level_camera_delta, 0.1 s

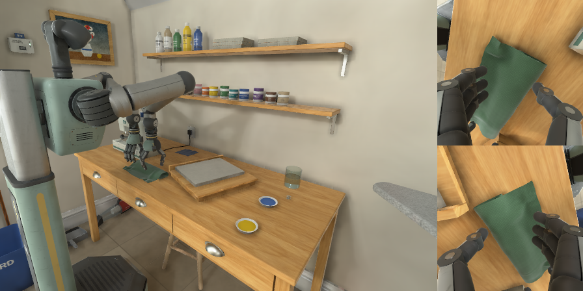R -344 480 1149, 0 100 0, -89 0 -46, 73, tips 0 -46 145, 23 45 146, 0 44 146, -23 44 147. L -474 480 1258, -1 100 -1, 33 1 94, 73, tips 0 46 145, 23 -44 147, 0 -44 146, -23 -45 147. Base. Camera 551, 1 30 95, 100 -3 0

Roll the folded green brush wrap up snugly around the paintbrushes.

R507498510500482500501t500500500i500499500m500500500r500500500 L508497509501518500501t500500500i500500500m500500500r500500500 B500500500
